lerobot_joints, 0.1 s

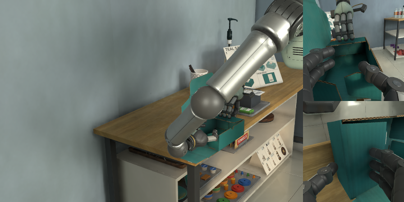R joints 75 46 -114 109 -33 -5 55, 423 -88 829, 2 51 -86, 3 86 51, 54, tips 0 -36 145, 23 35 147, 0 35 147, -23 35 146. L joints 28 48 -72 75 -30 60 92, 401 110 834, -2 -100 -4, -98 3 -22, 40, tips 0 17 143, 23 -40 146, 0 -40 146, -23 -68 146. Torso joints 806. Base. Camera -365 1400 1473, 61 -73 -32, -77 -63 -4
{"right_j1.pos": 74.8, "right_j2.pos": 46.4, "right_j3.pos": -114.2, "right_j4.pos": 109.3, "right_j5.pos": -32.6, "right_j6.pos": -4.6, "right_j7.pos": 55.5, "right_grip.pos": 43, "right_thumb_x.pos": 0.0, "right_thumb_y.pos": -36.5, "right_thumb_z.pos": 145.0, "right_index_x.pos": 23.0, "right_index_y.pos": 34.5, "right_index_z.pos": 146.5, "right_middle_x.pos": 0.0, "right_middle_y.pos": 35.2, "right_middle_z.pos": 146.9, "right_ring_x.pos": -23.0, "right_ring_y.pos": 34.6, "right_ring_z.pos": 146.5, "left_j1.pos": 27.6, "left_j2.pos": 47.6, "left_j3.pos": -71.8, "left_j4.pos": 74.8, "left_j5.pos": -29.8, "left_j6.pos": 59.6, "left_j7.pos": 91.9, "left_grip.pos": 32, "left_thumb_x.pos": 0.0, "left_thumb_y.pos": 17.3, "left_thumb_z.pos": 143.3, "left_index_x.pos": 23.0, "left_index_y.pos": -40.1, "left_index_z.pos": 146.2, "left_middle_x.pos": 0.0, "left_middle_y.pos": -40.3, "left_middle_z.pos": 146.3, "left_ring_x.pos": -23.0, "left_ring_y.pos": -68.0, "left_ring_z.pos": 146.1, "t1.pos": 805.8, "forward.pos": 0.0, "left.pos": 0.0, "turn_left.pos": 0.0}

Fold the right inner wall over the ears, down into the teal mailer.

{"right_j1.pos": 76.9, "right_j2.pos": 42.3, "right_j3.pos": -115.1, "right_j4.pos": 109.3, "right_j5.pos": -37.1, "right_j6.pos": -8.2, "right_j7.pos": 60.3, "right_grip.pos": 36, "right_thumb_x.pos": 0.0, "right_thumb_y.pos": -31.5, "right_thumb_z.pos": 145.0, "right_index_x.pos": 23.0, "right_index_y.pos": 29.5, "right_index_z.pos": 146.5, "right_middle_x.pos": 0.0, "right_middle_y.pos": 30.2, "right_middle_z.pos": 146.9, "right_ring_x.pos": -23.0, "right_ring_y.pos": 29.6, "right_ring_z.pos": 146.5, "left_j1.pos": 27.5, "left_j2.pos": 47.2, "left_j3.pos": -72.0, "left_j4.pos": 73.8, "left_j5.pos": -30.5, "left_j6.pos": 59.8, "left_j7.pos": 92.9, "left_grip.pos": 33, "left_thumb_x.pos": 0.0, "left_thumb_y.pos": 19.0, "left_thumb_z.pos": 143.7, "left_index_x.pos": 23.0, "left_index_y.pos": -39.6, "left_index_z.pos": 146.1, "left_middle_x.pos": 0.0, "left_middle_y.pos": -40.1, "left_middle_z.pos": 146.2, "left_ring_x.pos": -23.0, "left_ring_y.pos": -68.6, "left_ring_z.pos": 145.9, "t1.pos": 806.9, "forward.pos": 0.0, "left.pos": 0.1, "turn_left.pos": 0.0}
